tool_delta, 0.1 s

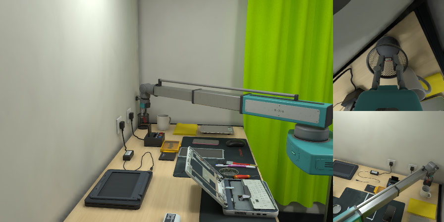R -159 517 2109, -11 99 10, 68 0 74, 17. Camera 602, 0 22 97, 100 0 0

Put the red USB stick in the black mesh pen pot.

R496500527500501500483
